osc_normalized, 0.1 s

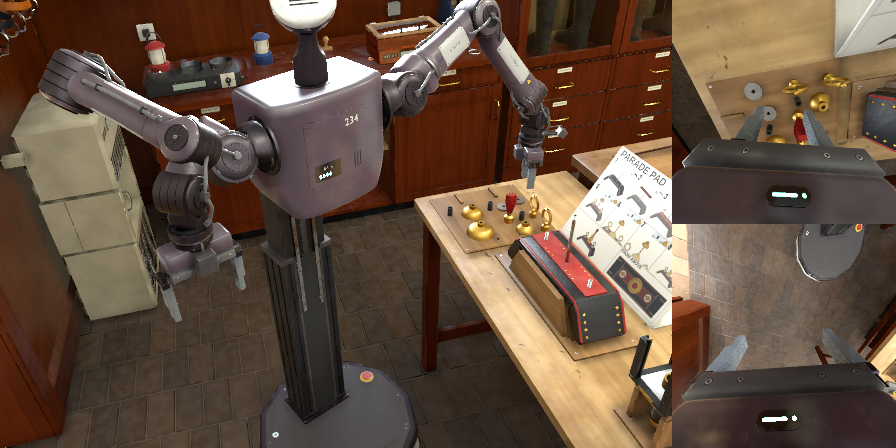R 284 -393 408, 0 0 -100, 0 100 0, 110. L 107 698 125, 2 2 -100, 79 -62 0, 57. Base. Camera 1049 -622 1061, -69 45 -57, 59 81 -7

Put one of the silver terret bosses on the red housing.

[0.000, 0.000, 0.000, 0.000, 0.000, 0.000, -1.00, -0.079, 0.061, -0.046, -0.009, 0.005, 0.097, -0.04, 0.000, 0.000, 0.000]
